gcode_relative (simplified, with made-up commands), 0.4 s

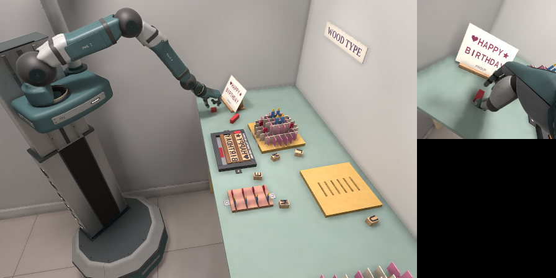R 296 627 45, -17 20 -96, 66 75 4, 24, tips 15 20 125, 16 74 126, 7 44 74. Base. Camera 1028 -271 824, -49 57 -66, 78 62 -5

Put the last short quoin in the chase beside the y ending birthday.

G91 G1 X0.3 Y1.2 Z-16.4 A0.3 B0.1 C-0.5 S0.2
M100 (thumb) 1.0 11.0 -1.2
M100 (index) 0.5 -10.8 -1.2
